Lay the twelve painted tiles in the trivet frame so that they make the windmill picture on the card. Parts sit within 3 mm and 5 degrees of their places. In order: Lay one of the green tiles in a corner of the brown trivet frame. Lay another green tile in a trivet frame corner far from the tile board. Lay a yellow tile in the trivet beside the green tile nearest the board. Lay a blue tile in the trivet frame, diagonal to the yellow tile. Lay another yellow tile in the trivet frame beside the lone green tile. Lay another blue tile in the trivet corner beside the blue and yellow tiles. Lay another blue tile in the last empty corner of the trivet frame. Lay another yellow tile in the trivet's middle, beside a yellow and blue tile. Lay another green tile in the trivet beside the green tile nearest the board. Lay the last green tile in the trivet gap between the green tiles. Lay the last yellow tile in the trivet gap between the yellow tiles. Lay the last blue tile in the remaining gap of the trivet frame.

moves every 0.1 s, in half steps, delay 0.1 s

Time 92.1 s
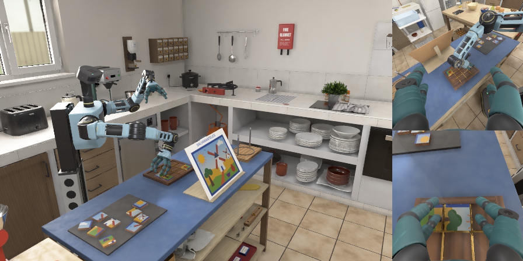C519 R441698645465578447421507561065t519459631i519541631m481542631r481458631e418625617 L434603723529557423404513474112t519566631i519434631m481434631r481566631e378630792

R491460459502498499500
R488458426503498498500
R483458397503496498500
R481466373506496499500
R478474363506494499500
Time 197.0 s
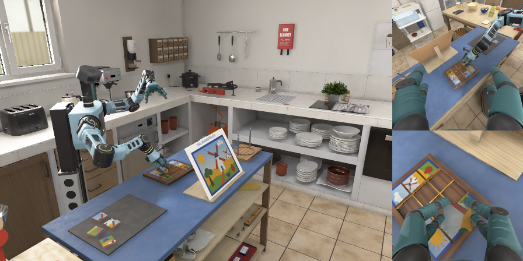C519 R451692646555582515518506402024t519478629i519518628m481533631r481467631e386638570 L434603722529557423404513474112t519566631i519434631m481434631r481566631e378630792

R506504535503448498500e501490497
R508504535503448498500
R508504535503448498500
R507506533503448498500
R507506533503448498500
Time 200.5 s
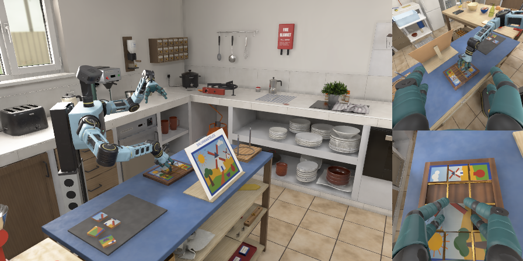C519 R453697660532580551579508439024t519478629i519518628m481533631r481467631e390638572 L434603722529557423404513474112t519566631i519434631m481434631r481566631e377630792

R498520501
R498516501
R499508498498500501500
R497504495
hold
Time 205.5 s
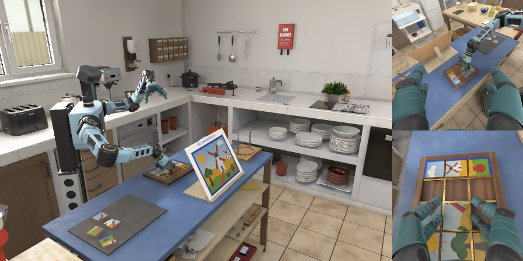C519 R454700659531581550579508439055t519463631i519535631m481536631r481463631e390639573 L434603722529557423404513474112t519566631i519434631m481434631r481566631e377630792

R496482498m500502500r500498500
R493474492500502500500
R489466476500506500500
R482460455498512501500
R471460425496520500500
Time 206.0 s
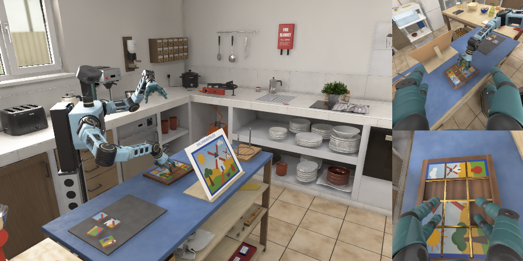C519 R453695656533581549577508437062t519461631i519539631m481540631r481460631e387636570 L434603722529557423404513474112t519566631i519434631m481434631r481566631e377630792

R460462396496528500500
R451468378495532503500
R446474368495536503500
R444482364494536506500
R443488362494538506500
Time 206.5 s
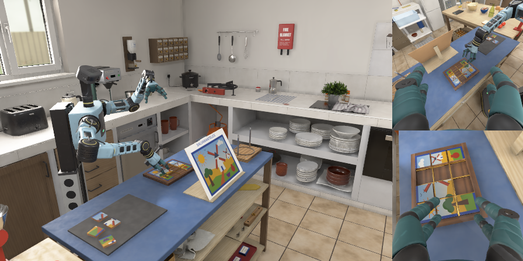C519 R444689633541582539562506421062t519461631i519539631m481540631r481460631e368624560 L434603722529557423404513474112t519566631i519434631m481434631r481566631e377630792

R441492363494538506500e381436485
R441494363494538506500
R438496363496538505500
R438498363496538505500
R436502364496538505500
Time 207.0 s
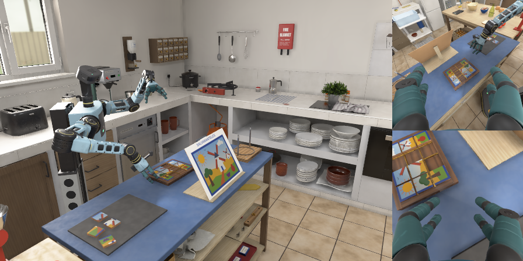C519 R433688605547585525539505408062t519461631i519539631m481540631r481460631e344611559 L434603722529557423404513474112t519566631i519434631m481434631r481566631e378630792

R435502365494538506500e409456526
R435504365495538507500e417462529
R435504365495538507500e427470530
R433508366497536506500
R431508367497536506500
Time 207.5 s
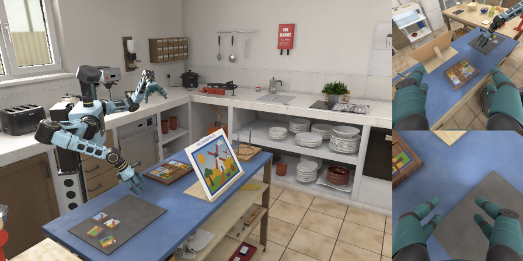C519 R420689578548587510514504401062t519461631i519539631m481540631r481460631e327604565 L434603722529557423404513474112t519566631i519434631m481434631r481566631e378630792

R430510369497538506500
R430510369497538506500
R429512370497538506500e462498519
R429514370497538506500e471504514
R427516371497536506500e475510509
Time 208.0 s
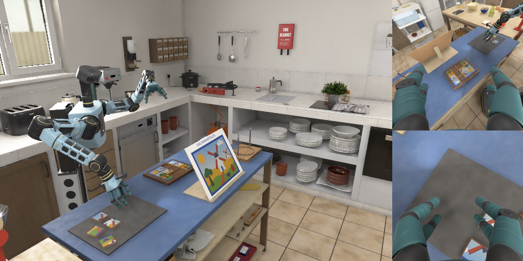C519 R407692552546589497489503401062t519461631i519539631m481540631r481460631e319602569 L434603722529557423404513474112t519566631i519434631m481434631r481566631e378630792

R424518371498536508500e484512504
R426522374498536508500e493514499
R426524378498536508500e495522496
R437526398498530505500e501522493
R450524420498524504500
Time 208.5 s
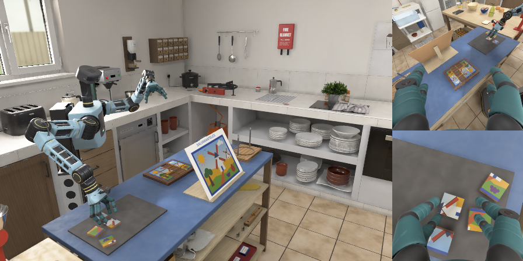C519 R393696527539591487466501406062t519461631i519539631m481540631r481460631e316606569 L434603722529557423404513474112t519566631i519434631m481434631r481566631e378630792

R465522446498516504500
R479518466
R487512482498506501500
R493508492
R496504498
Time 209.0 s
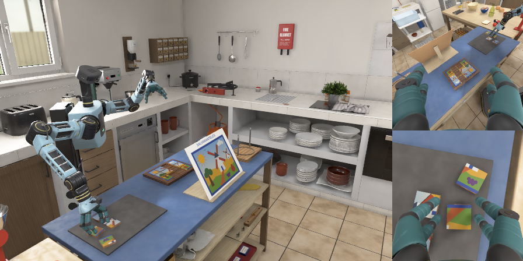C519 R388700519537591483459500409062t519461631i519539631m481540631r481460631e317608568 L434603722529558423404513474112t519566631i519434631m481434631r481566631e378630792

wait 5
R498498504
hold
hold
hold
R495500503500502500500
R495504503
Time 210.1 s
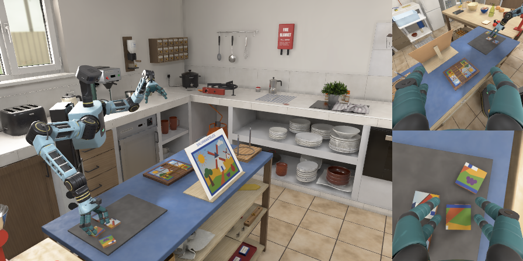C519 R388700519537591483458500409062t519461631i519539631m481540631r481460631e317608568 L434603722529558423404513474112t519566631i519434631m481434631r481566631e378630792

R495510503
R497514502
R497518502
R497518502
R497512502
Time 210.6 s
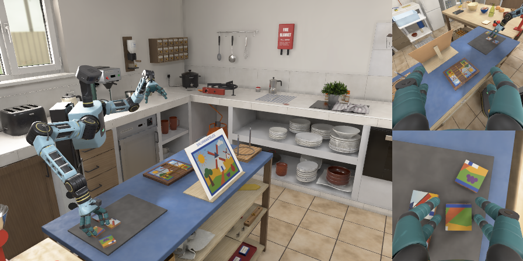C519 R388703519537591483458500409062t519461631i519539631m481540631r481460631e318608567 L434603722529557423404513474112t519566631i519434631m481434631r481566631e378630792

R497508502
hold
hold
Rr500501500
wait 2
R497500499t500512500i500488500m500488500r500512500
R499500498
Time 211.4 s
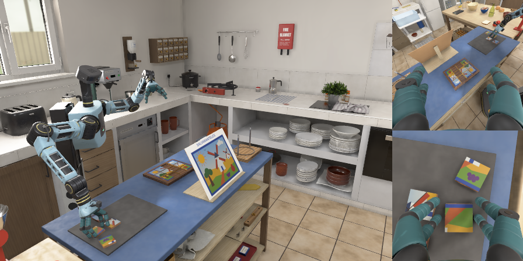C519 R388704520537591483458500409061t519461631i519539631m481540631r481460631e319609567 L434603722529557423404513474112t519566631i519434631m481434631r481566631e378630792

Rt500512500i500488500m500488500r500512500
Ri500489500m500496500r500499500
Rt500506500i500495500m500501500r500499500
R500500500t500505500i500495500
R500496500t500502499i500498499m500496499r500505499
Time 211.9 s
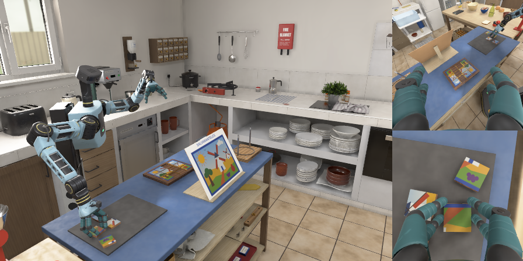C519 R388704519537591483458500409032t519475631i519524631m481534631r481465631e319609567 L434603722529557423404514474112t519566631i519434631m481434631r481566631e378630792

R500490500t500504498i500493498m500490499r500510499
R498482501t500506498i500489497m500485498r500515498
R497476502t500506498i500490497m500485498r500515498
R497474502
R497476502
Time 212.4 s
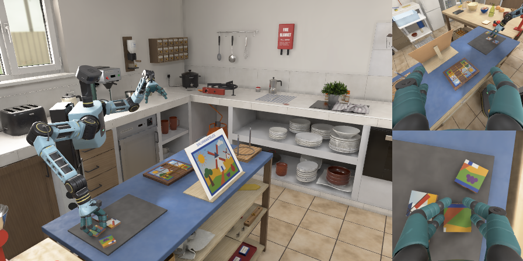C519 R388702519537591483458500409015t519483629i519514629m481533631r481466631e318608567 L434603722529558424404513474112t519566631i519434631m481434631r481566631e378630792

Ri500499500
hold
hold
hold
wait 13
R508486514500502500500
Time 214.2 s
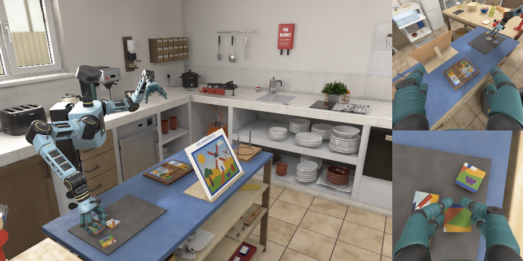C519 R388700519537591483458500409011t519484629i519512628m481533631r481467631e317607568 L434603722529558423404513474112t519566631i519434631m481434631r481566631e378630792

R519476529499502498500
R536468555498504497500e511458507
R555466581496504498500m500486497e525446507
R570470603495504496500e537442504
R578476617495504496500
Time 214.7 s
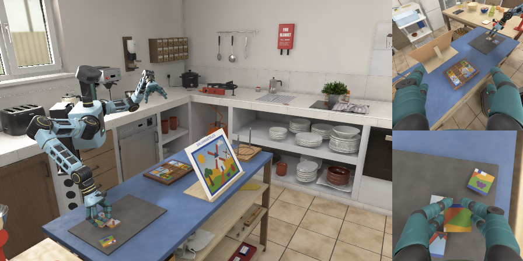C519 R396695530537591480455499411011t519484629i519512628m481533631r481467631e321599569 L434603722529558424404514474112t519566631i519434631m481434631r481566631e378630792

R582482624497504495500
R581486626499506494500
R581488626499506494500
R580488625496506493500
R580488625496506493500e548556463
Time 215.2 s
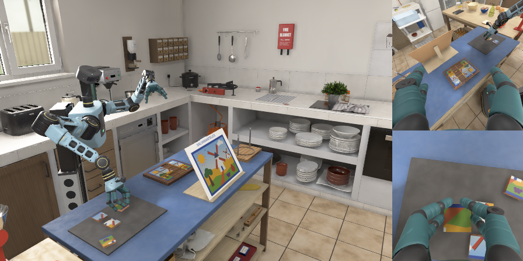C519 R411692552539589477453498412011t519484629i519512628m481532631r481466631e327596568 L434603722529558423404513474112t519566631i519434631m481434631r481566631e378630792

R580488625494506494500
R578490626494506494500
R577492627494506494500
R576494629496506493500
R576496629496506493500
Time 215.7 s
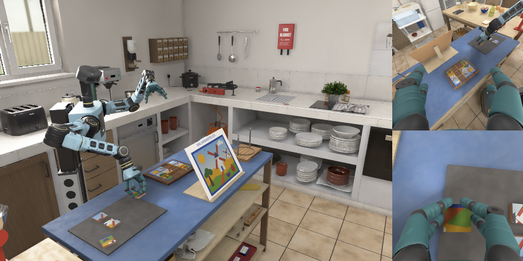C519 R428691578541587472448496414011t519484629i519512628m481532631r481466631e346611559 L434603722529558424404514474112t519566631i519434631m481434631r481566631e378630792

R574498630497506495500
R572498631495506496500
R571498632495506496500
R569500633494506494500
R569502633494506494500e643586573
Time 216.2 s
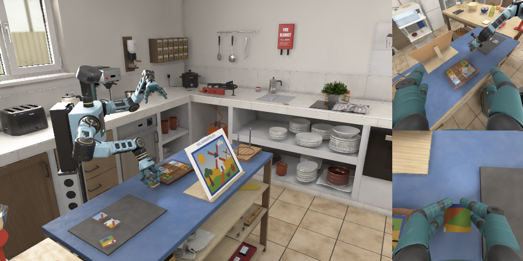C519 R443691604542585467445495417011t519484629i519512628m481532631r481466631e375629562 L434603722529558424404514474112t519566631i519434631m481434631r481566631e378630792

R567502634494506494500e636576590
R566504637495506496500e628562604
R565506635495506496500
R563510635497504495500
R558514630496504493500e589530624
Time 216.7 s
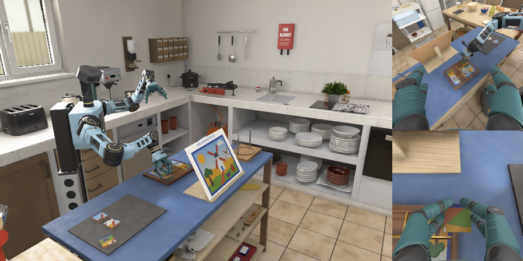C519 R456692627542583463441494420011t519484629i519512628m481532631r481466631e396640578 L434603722529558424404514474112t519566631i519434631m481434631r481566631e378630792

R549514610e571510609
R538514587497502495500e555494588
R525512557e537486562
R515512535499500498500e524488542
R508510518
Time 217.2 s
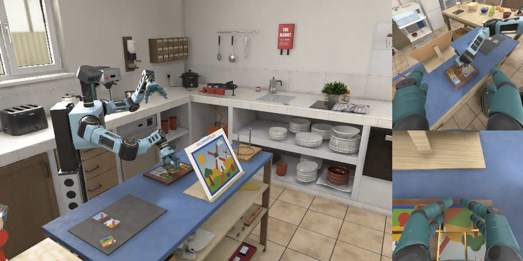C519 R465695646543581459439493421011t519484629i519512628m481532631r481466631e410643598 L434603723529557423404513474112t519566631i519434631m481434631r481566631e377630792

R503508510
hold
hold
hold
hold
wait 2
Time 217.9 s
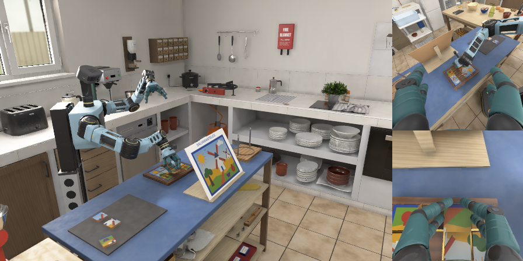C519 R466696648543581460439493421011t519484629i519512628m481532631r481466631e411642601 L434603722529557423404513474112t519566631i519434631m481434631r481566631e377630792

R498500497
hold
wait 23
R497500499
R497508499
R497516499499498498500
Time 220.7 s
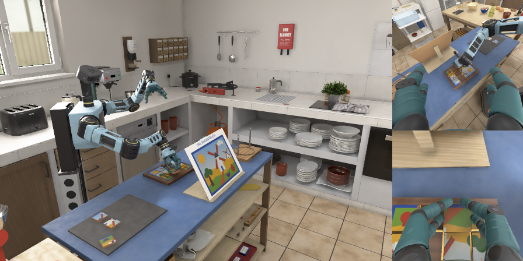C519 R466697648543581460439493421011t519484629i519512628m481532631r481466631e411642601 L434603722529557423404513474112t519566631i519434631m481434631r481566631e377630792

R499518498
R499514498
R498508501
R498502504
R496500505
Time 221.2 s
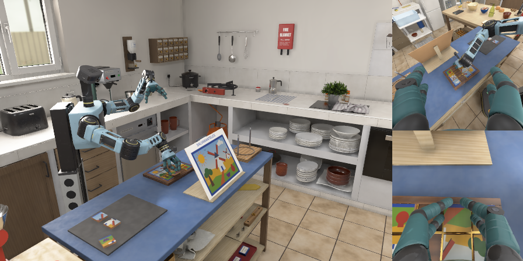C519 R466699648544580460440493421011t519484629i519512628m481532631r481466631e411643601 L434603722529557423404513474112t519566631i519434631m481434631r481566631e377630792

R496500505
R498500504
hold
hold
R498500501
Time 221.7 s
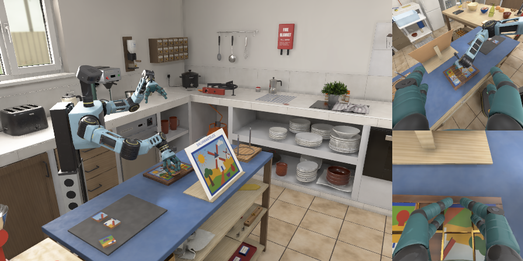C519 R466700649544580460440493421011t519484629i519512628m481533631r481467631e411644602 L434603722529557423404513474112t519566631i519434631m481434631r481566631e377630792

hold
hold
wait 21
Rt500497501i500503501m500487498r500511498
R498500501t500488502i500513502m500495499r500503499
Rt500478502i500525503m500505500r500494500
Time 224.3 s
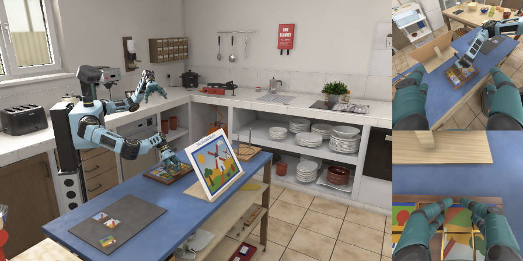C519 R466700649544580460440493421014t519483629i519513628m481534631r481467631e411644602 L434603722529557423404513474112t519566631i519434631m481434631r481566631e377630792

R498498501t500478502i500527503m500508500r500491500
R498494501i500520501m500508500r500491500
R497488499t500493500m500505500r500494500
R495482496500502500500r500498500
R495476491500504500500
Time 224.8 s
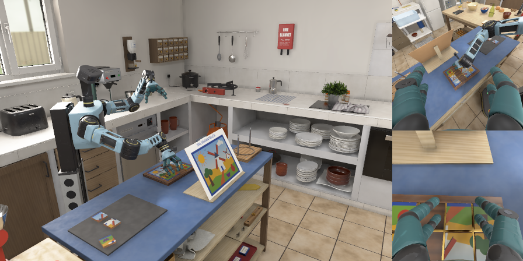C519 R466699649544580460440493421065t519459631i519541631m481542631r481458631e411643602 L434603723529557423404513474112t519566631i519434631m481434631r481566631e377630792

R489470476500508500500
R482464460501514502500
R469462430501524502500
R458462402504534502500e474468434
R449468382504542502500e464462421
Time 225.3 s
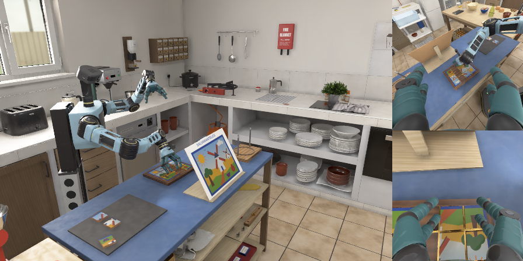C519 R463693642540581457433494426067t519458631i519542631m481542631r481458631e409640594 L434603723529557423404513474112t519566631i519434631m481434631r481566631e377630792

R445474370504546502500
R441480368504548502500
R440484366504550502500
R440488366504550502500
R439492364503550501500
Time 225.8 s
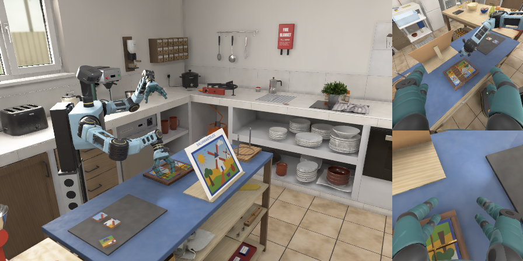C519 R452688617525583450414495450067t519458631i519542631m481542631r481458631e397634577 L434603722529557423404513474112t519566631i519434631m481434631r481566631e378630792

R439494364503548501500
R439498364503548501500
R439498364503548501500
R438500367503550501500
R438502367504550500500
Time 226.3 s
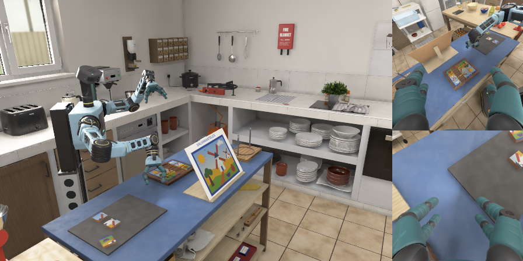C519 R440688590508584447402496480067t519458631i519542631m481542631r481458631e380629565 L434603722529557423404513474112t519566631i519434631m481434631r481566631e378630792

R438502367504550500500
R438504367503548498500
R437504368503548498500
R437506368503548498500
R437506368503548498500
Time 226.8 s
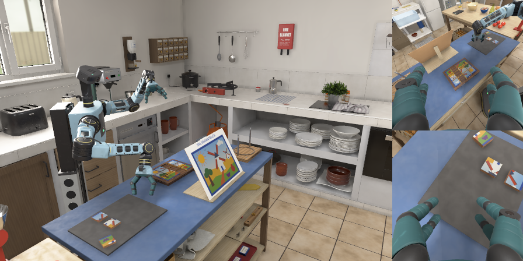C519 R429689566492586449401497510067t519458631i519542631m481542631r481458631e367624560 L434603722529557423404513474112t519566631i519434631m481434631r481566631e378630792

R438508370502548496500
R438508370501548497500
R438510370501548497500
R437512368501548497500
R435516369502548495500
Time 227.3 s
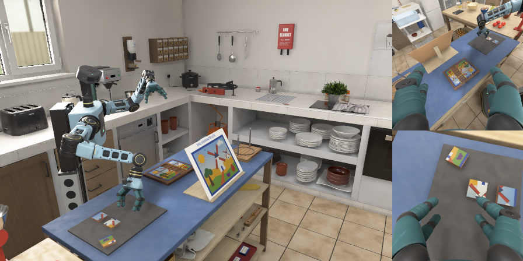C519 R415691537476587457411498545067t519458631i519542631m481542631r481458631e355619558 L434603722529557423404513474112t519566631i519434631m481434631r481566631e378630792

R436518371502548495500
R437520373500548496500
R441522380500544496500
R451522397500538496500
R463522422498528497500
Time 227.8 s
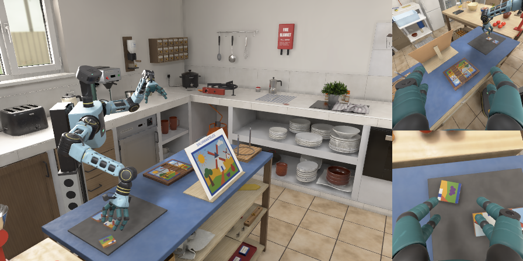C519 R403696512466589469430499571067t519458631i519542631m481542631r481458631e357619558 L434603722529557423404514474112t519566631i519434631m481434631r481566631e378630792

R473518449498518497500
R483516470497512499500
R491512484
R496510493
hold
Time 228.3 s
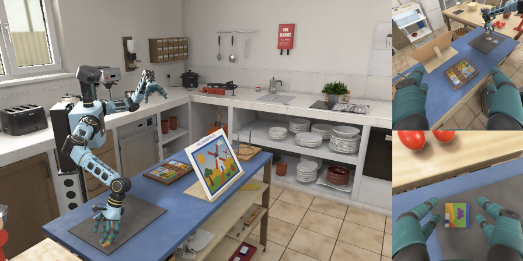C519 R399699503464589472439500579067t519458631i519542631m481542631r481458631e360622558 L434603722529557423404514474112t519566631i519434631m481434631r481566631e378630792

hold
hold
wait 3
R498498504
R498498505
hold
